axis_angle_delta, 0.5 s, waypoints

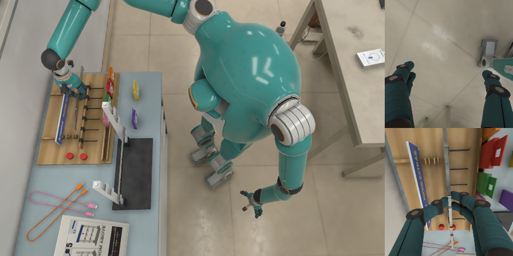R 528 -354 923, 1 0 -100, -87 50 -1, 0, tips 0 -7 143, 12 9 146, -12 9 146. L 30 364 351, 1 0 -100, 2 -100 0, 126, tips 0 75 145, 12 -74 147, -12 -74 147. Base. Camera 452 364 1916, -23 -33 -92, -85 53 3

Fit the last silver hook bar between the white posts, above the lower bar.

right position: -13.4 3.4 5.2; gripper: 0.1; thumb: 0.0 2.7 -1.7; index: 0.0 -2.5 -1.4; middle: 0.0 -2.4 -1.4
left position: 0.0 0.0 0.0
base: 0.0 0.0 0.0
